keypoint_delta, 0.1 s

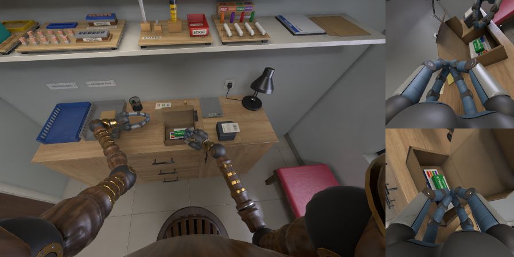R -33 832 543, -58 44 69, 76 -1 65, 10, tips 0 -14 180, 13 0 179, 0 16 180, -5 1 175. L -298 756 613, 91 19 38, 38 0 -92, 7, tips 0 13 179, 12 0 179, 0 -13 180, -13 0 179. Base. Head -5 55. Camera 1755, 0 82 57, 100 0 0

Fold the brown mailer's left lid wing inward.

R500510498506499507490499494t500502499i499500500m500496499r463497513 L500500501498501503501501495t500499500i500500500m500500499r500500500 B500500500
